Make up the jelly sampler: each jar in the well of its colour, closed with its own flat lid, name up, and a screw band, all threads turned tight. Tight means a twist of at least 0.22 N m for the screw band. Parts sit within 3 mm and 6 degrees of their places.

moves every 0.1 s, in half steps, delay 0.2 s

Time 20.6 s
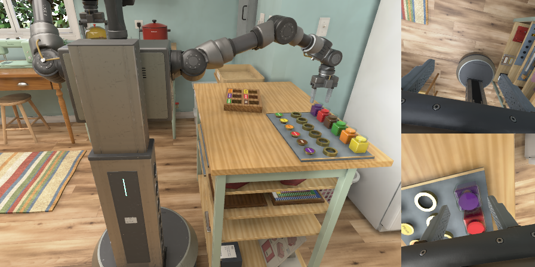C528 R645615541500600500600500508065e577527519 L361550602500600500600500505110e338483542

R500528500
R497512499
hold
hold
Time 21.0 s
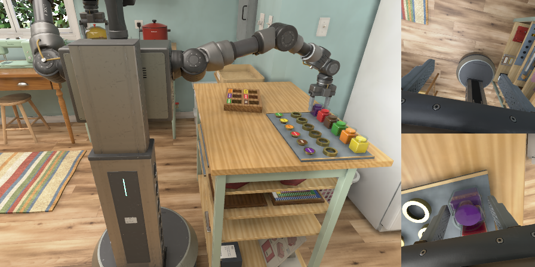C528 R646624541500600500600500508065e579533520 L361550602500600500600500505110e338483542

R500500500500500500472
hold
hold
R500498500
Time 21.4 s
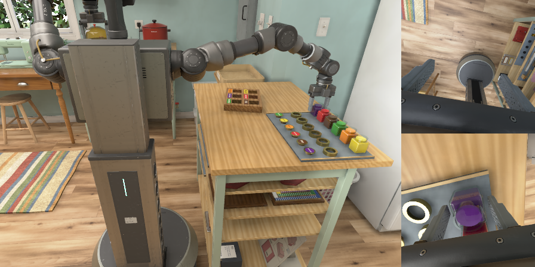C528 R645624541500600500600500508065e579533520 L361550602500600500600500505110e338483542

hold
hold
R500494500
R500470500
R495444503
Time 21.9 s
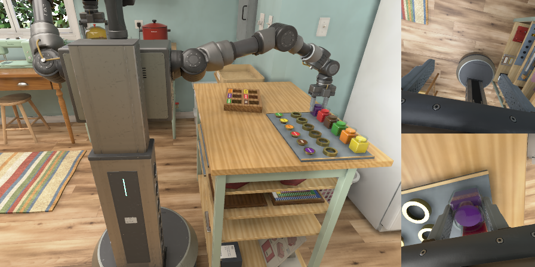C528 R645624541500600500600500508049e579534520 L361550602500600500600500505110e338483542

R466438517
R436448532
R410466544498504501500
R401478552498506501500
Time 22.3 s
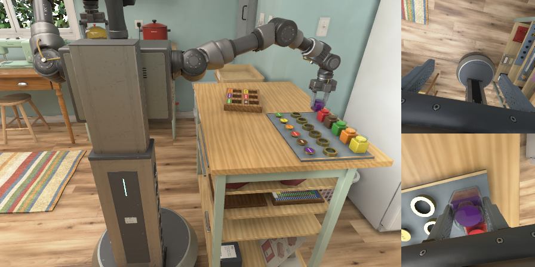C528 R644616542500600500600500508049e577527520 L362550602500600500600500505110e338483542

R397490553500508500500
R397492553500508500500
R395492550501508502500
R394492552501508502500
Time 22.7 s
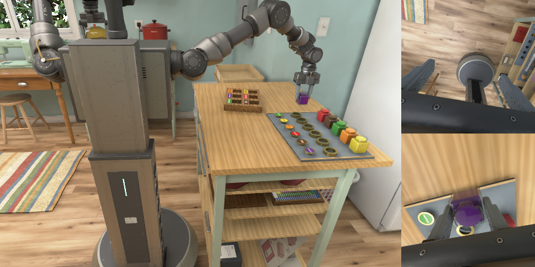C528 R625612552500600500600500505049e569511524 L361551602500600500600500506110e338483542

R394494552501508502500
R397494553500508500500
R397496553500508500500
R395496554500508500500e480482510
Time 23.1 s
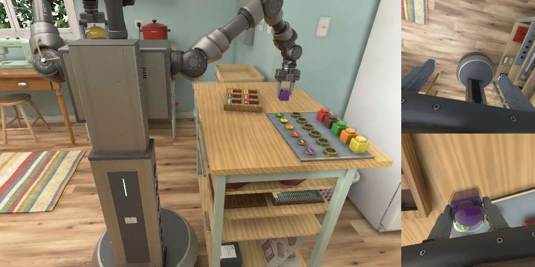C528 R605611562500600500600500499049e561502528 L361550602500600500600500505110e338483542

R396496552501506502500e500496496
R398496551501506502500e512508492
R398498551500508500500e507512505
R397498553500508500500e503516519
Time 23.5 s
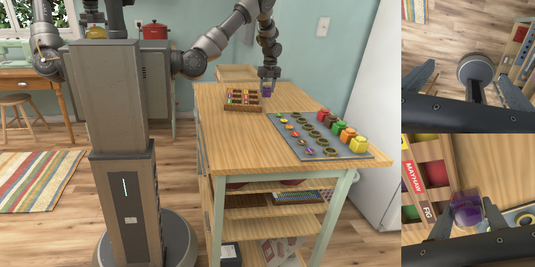C528 R584610573500600500600500494049e557498530 L361551602500600500600500506110e338483542

R395498554500508500500e492514533
R399502552499508503500e490518538
R416504542501506502500e487516538
R437506531501504502500e493516530
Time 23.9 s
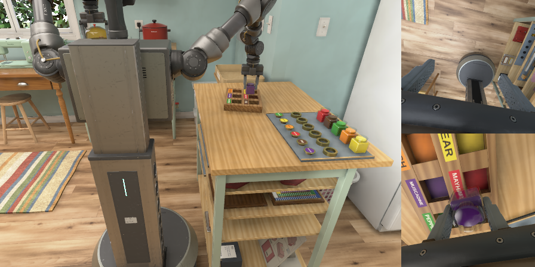C528 R564610584500600500599499489049e557501533 L361550602500600500600500506110e338483542

R463504516e497510517
R486502507500502500500
hold
hold
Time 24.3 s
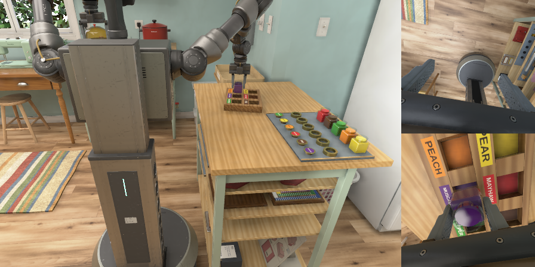C528 R551611590500600500599500486049e555503539 L361550602500600500600500506110e338483542

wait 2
R501512497500498500500
R500524496
R500532496
R501530497
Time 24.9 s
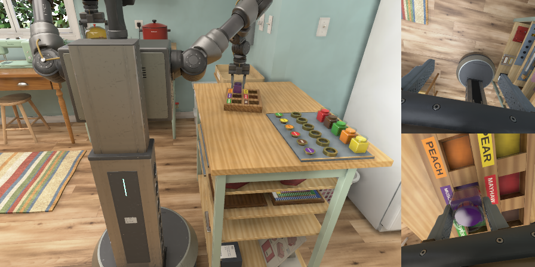C528 R551612590500600500599500485049e555504540 L361550602500600500600500505110e338483542

R500528500
R499526498
R500520500
R499512498
